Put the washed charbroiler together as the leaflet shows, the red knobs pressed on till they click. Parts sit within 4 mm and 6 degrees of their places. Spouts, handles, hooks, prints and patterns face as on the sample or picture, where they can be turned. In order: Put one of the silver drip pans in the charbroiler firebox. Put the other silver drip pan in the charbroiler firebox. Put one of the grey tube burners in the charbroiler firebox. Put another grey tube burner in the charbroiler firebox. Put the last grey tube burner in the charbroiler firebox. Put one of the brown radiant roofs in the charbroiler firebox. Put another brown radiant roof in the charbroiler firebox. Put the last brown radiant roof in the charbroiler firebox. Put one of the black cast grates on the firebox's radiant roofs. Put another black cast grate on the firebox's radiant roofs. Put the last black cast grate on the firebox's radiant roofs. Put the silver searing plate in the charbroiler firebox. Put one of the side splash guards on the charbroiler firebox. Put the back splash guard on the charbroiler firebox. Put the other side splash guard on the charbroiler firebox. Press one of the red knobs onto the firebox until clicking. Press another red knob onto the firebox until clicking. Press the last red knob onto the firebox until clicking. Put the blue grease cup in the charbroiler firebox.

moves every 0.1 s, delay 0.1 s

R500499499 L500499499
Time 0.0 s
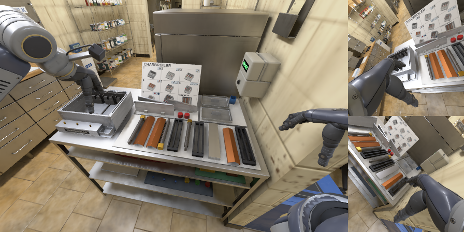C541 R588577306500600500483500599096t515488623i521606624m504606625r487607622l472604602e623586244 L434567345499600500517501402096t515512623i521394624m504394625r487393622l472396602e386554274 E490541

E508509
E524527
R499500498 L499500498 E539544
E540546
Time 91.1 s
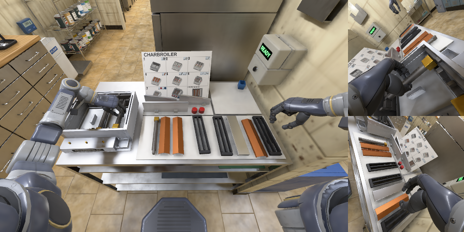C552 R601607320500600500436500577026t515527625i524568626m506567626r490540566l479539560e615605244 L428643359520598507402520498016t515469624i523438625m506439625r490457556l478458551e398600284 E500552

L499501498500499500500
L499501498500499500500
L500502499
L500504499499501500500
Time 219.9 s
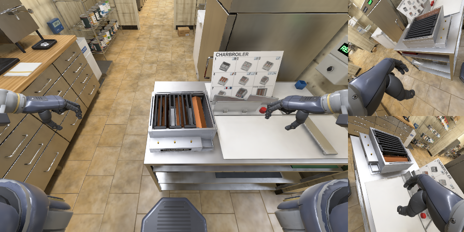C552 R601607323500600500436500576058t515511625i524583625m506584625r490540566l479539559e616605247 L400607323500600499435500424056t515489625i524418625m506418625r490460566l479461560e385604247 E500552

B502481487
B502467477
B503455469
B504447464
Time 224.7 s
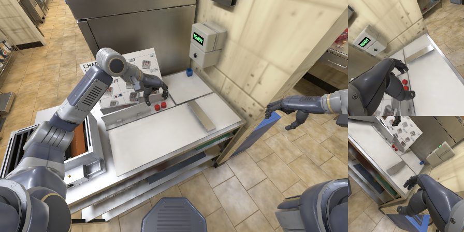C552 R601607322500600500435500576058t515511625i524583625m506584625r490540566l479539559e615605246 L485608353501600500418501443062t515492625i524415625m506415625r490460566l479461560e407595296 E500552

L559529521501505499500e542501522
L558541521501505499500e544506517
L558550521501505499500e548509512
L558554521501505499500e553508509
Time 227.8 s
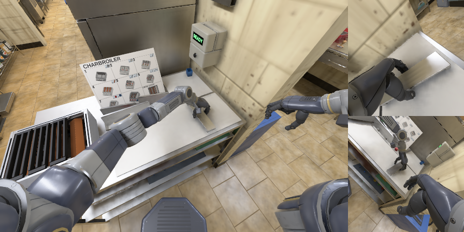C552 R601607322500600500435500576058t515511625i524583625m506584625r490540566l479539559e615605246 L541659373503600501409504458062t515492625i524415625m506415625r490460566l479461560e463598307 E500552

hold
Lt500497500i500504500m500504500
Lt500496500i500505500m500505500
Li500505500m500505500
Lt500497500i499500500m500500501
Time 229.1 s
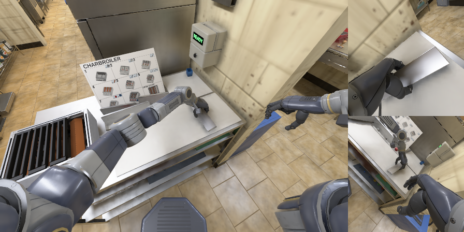C552 R601607322500600500435500576058t515511625i524583625m506584625r490540566l479539559e615605246 L540660373503600501410503458024t515473623i523429623m506440619r490461562l479461557e463598307 E500552

Lt508449469m500509500r500500497
Lt508449469i494525492m499506500r500499498l500500498
Lt510449468i491520493m499505498r500499499l500500498
Li493516495m499507497
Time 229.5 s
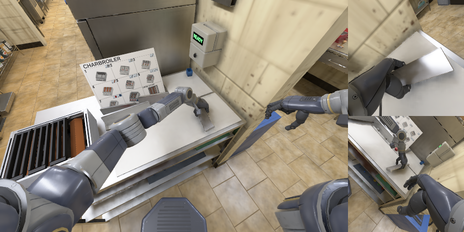C552 R601607322500600500435500576058t515511625i524583625m506584625r490540566l479539559e615605246 L541660373503600502410503457014t511470622i525440621m506444620r491461558l479460554e463598306 E500552

Lt513452469r499498500l500499498
L499496499t506472488i498509498m500503499r500499500l500500499
Lt499501500i501500500m500499500r500500501l500500501
L502497500500501499500t498503500i501498500m500498500
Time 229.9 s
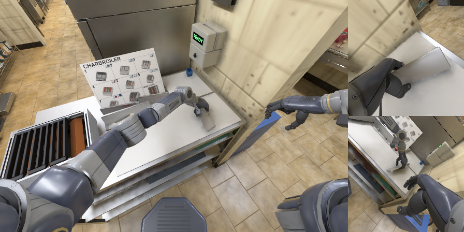C552 R601607322500600500435500576058t515511625i524583625m506584625r490540566l479539559e615605246 L541660373503600502410503457013t513470623i524440621m506444620r491460556l479460552e463598307 E500552

L502497500500502499500t499503500i501497500m500497500
L501498499500502500500t499502499i500497500m500496500
L499498498500502500500t500508500i500490502m500490502r500500502l500500502
L499498498t502517500i501477503m500479504r499499505
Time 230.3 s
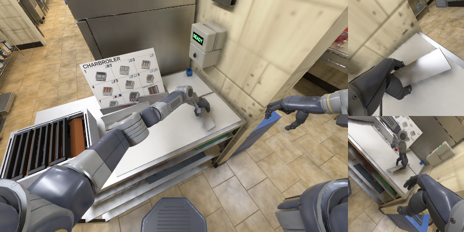C552 R601607322500600500435500576058t515511625i524583625m506584625r490540566l479539559e615605246 L542659374503600502409504460024t512476623i525434621m506440620r491461558l479460553e465597306 E500552

L499499498500501499500t503522501i500467502m500474504r499500504
L500499499500502500500t503515501i498469499m500479503l500500502
L500499499500502500500t501506501i496479497m500487501r500500502
L500498499i498500500m500495500r500500502l500500502
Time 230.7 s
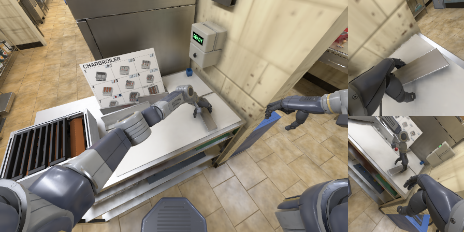C552 R601607322500600500435500576058t515511625i524583625m506584625r490540566l479539559e615605246 L543660374503600501408503462079t515497624i524397624m506409625r490461562l478460556e467596306 E500552

L500498499500501499500t500499500i500512502r500500502
Li501515503m500502500r500500502l500500502
L499497499501501500500i501510501m500505500
L499498499501502500500m500506500r500499501
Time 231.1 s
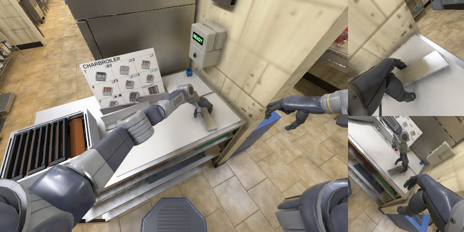C552 R600607322500600500435500576058t515511625i524583625m506584625r490540566l479539559e615605246 L543659374503600501407504463077t515496624i524405625m506403625r490461565l478460558e470594306 E500552

L500499498i500505500m500506500r500499501l501501501
Li500504500m500505500l501501501
L499499498m500504500
L498499498500501500500
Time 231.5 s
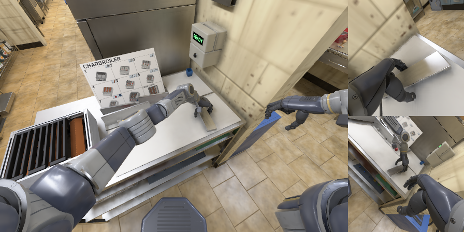C552 R601607322500600500435500576058t515511625i524583625m506584625r490540566l479539559e615605246 L544659375503600501406504465071t515496624i524411625m506409625r490460566l479461559e471593306 E500552

hold
Li500499500
hold
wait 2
Lm500499500
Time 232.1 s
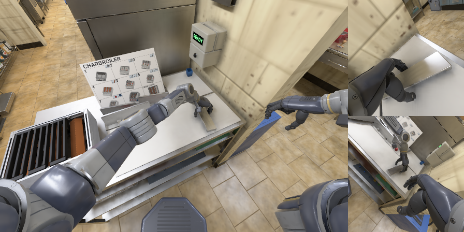C552 R601607322500600500435500576058t515511625i524583625m506584625r490540566l479539559e615605246 L544659375503600501406504466071t515496624i524411625m506411625r490460566l479461559e472593306 E500552

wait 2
L498498497 B501499500
L495498495 B502497500
L492499493 B504495500
L491500492 B506492500
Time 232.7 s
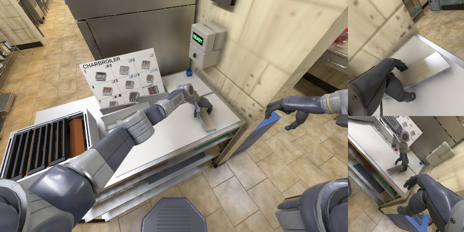C552 R601607322500600500435500576058t515511625i524583625m506584625r490540566l479539559e615605246 L543659374503600501406504466071t515496624i524410625m506409625r490460566l479461559e470594307 E500552

L490500492 B508490500
L490499491 B508490500
L491499491 B507491500
L491498492 B506492500
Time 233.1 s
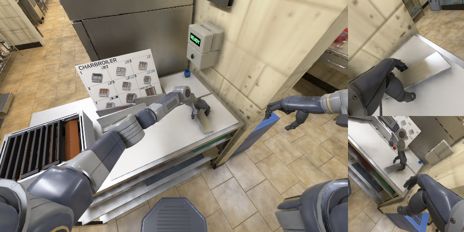C552 R601607322500600500435500576058t515511625i524583625m506584625r490540566l479539559e614605246 L539659370503600501406504466072t515496624i524410625m506410625r490460566l479461559e460599306 E500552

L492498494e491501501 B504494500
L495499496
hold
hold
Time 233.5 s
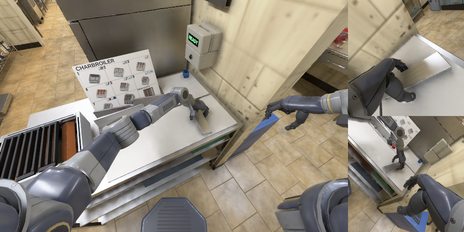C552 R600607322500600500435500576058t515511625i524583625m506584625r490540566l479539559e615605246 L537659369503600501406504466071t515496624i524410625m506410625r490460566l479461559e456601306 E500552

hold
hold
hold
L501499499500502500500t500499500i500502500
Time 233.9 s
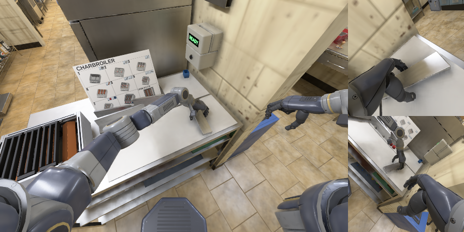C552 R601607322500600500435500576058t515511625i524583625m506584625r490540566l479539559e615605246 L537659369503600501406504466072t515496624i524410625m506410625r490460566l479461559e456601306 E500552

L502499499500504500500t501487500i499508500m500506499r500500499l500500499
L502498499500504501500t500497500i500503500m500503500r500500501l500500501
L502498499500503501500t501486499i499508500m500507499r500500499l500500499
L501499499500503500500t500504500i500499500m500500501r500500501l500500501
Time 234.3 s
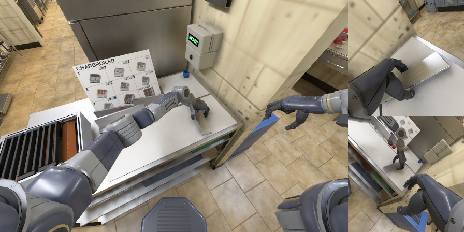C552 R601607322500600500435500576058t515511625i524583625m506584625r490540566l479539559e615605246 L538659369502600501405503470060t515489624i524415625m506413625r490460566l479461560e459599307 E500552

L501499499500503500500
Lt499507500i500496500
Lt500503500i500498500
Lt500501500
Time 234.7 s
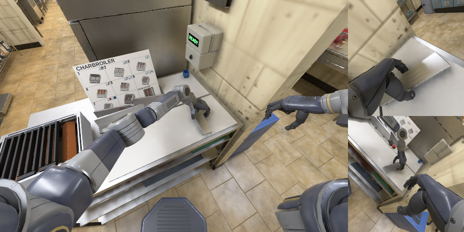C552 R601607322500600500435500576058t515511625i524583625m506584625r490540566l479539559e615605246 L539659369502600501404502473065t515493624i523414625m506414626r490460566l479461560e461598307 E500552

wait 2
Lt500495500i500506500m500505500
hold
Lt500495500i500505500m500505500
Lt500496500i500505500m500506500
Lt500496500i500505500
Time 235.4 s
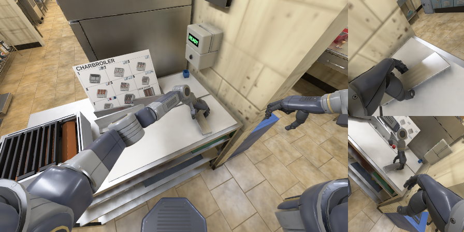C552 R601607322500600500435500576058t515511625i524583625m506584625r490540566l479539559e615605246 L539659369502600501404502473055t515489624i523419625m506419626r490460566l479461560e461598307 E500552

Lt500490499m500505499r500500499l500500499
Lt503466492i499516497m500516495r500500497l500500497
Lt506446479i498527493m499526490l501500497
Lt507442473i497531491m499529488r500500497l501499497
Lt507441471i497533490m499532487r500500497l501499497
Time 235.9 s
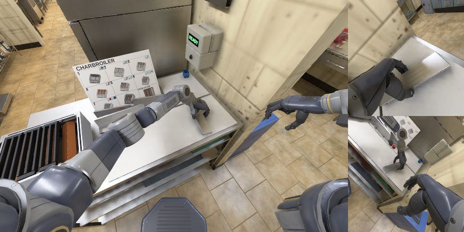C552 R601607322500600500435500576058t515511625i524583625m506584625r490540566l479539559e615605246 L539659369502600501404502473049t515485624i524421625m506421625r490460564l479461557e461598307 E500552

Li497534490r500500497
Lr500500497l500500498
Lr500500497l500500498
L497497498
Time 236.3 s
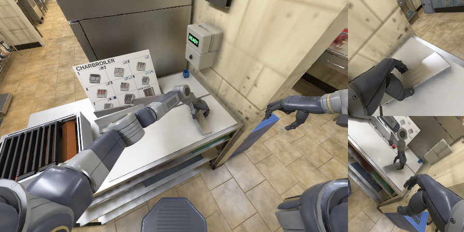C552 R601607322500600500435500576058t515511625i524583625m506584625r490540566l479539559e615605246 L539659369502600501404502473049t515485624i524421625m507421625r490460560l479460554e461598307 E500552

L494493497r500499498l500499498
L484482494500500500500
L470465490500499501500
L456448486500498501500r499499499l500499499
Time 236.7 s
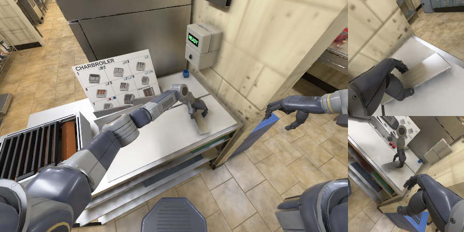C552 R600607322500600500435500576058t515511625i524583625m506584625r490540566l479539559e614605245 L534655367501600500404501473049t515485624i525421625m508421625r491459558l479459552e456599306 E500552

L445434483500498501500e443494500
L439433481500498502500e445489497
L438441480499498503500r500499499e451489493
L439457480499498503500e455494488
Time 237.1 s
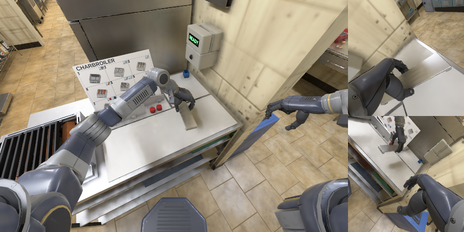C552 R601607322500600500435500576058t515511625i524583625m506584625r490540566l479539559e615605246 L510631360498600501405498470049t515485624i525422625m508421625r490458557l478458551e432599306 E500552

L438473481499498503500e458500482
L437486481499498503500e461504477
L437493481499498503500e463506472
L438496480499498503500e466506470
